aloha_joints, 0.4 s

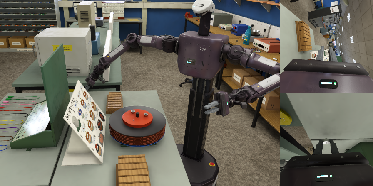R joints 83 92 -131 58 -14 7 -59, 339 -824 863, 40 -41 -82, 72 69 0, 25. L joints 37 81 -58 119 13 -8 149, 596 227 1143, 89 -44 -7, -6 -26 96, 16. Torso joints 778. Base. Camera 1569 449 1680, -77 -47 -44, -53 85 2
[0.648, 1.412, -1.012, 2.082, 0.229, -0.145, 2.600, 0.14, 1.448, 1.599, -2.284, 1.017, -0.247, 0.125, -1.034, 0.22, 0.778, 0.000, 0.000, 0.000]

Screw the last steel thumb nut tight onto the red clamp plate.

[0.625, 1.408, -0.986, 2.080, 0.224, -0.145, 2.597, 0.14, 1.414, 1.764, -2.005, 1.343, -0.416, -0.040, -1.239, 0.01, 0.779, 0.000, 0.000, 0.000]
